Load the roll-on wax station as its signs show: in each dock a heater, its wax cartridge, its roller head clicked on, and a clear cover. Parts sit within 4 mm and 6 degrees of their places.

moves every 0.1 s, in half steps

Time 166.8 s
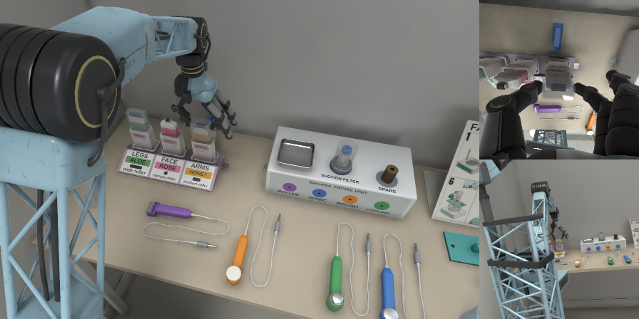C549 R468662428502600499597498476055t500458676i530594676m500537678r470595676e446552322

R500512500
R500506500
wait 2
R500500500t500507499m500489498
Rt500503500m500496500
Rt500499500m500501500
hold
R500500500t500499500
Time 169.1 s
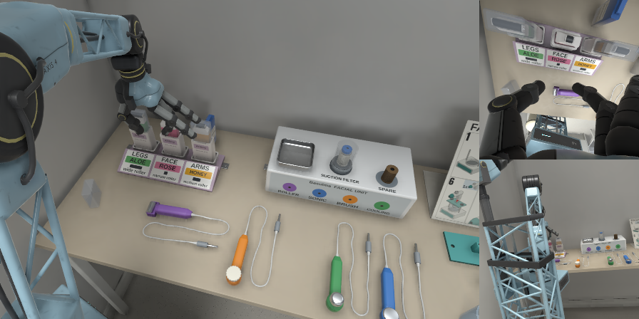C549 R432655412504600500600496491050t500461676i530625657m500535678r470624657e433543304

R387544449499484501500t500502500i500499500m500499500r500501500
R389544450500484500500t500503500m500496500r500499500
R387546449500484500500t500501501i500502498m500502501r500501499e483496491
R390548449500484500500r500502498e490500501
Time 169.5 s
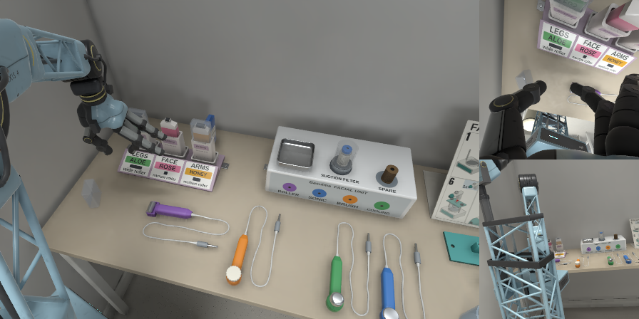C549 R409664401504600500600496503044t500464676i530620661m500532678r470621660e428542301

R393552452500484500500r500503497e494502511
R400554453500486500500r500504496e495506518
R410556458500488500500m500501500e493510525
R436552469e496512528
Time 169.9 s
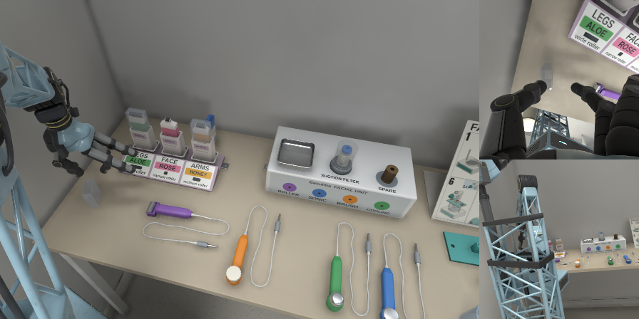C549 R388675392506600501599494513046t500464676i530623659m500533678r470621660e426543304

R458542481
R482526492
hold
hold
